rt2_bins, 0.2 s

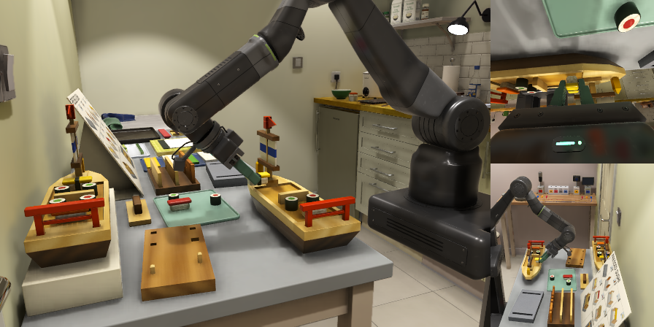R 232 412 89, -7 -69 -72, 99 -10 0, 24. Base. Camera -535 784 337, 88 -41 -25, -43 -90 -3

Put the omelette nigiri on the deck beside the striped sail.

0 127 128 127 128 128 128 202 128 128 128
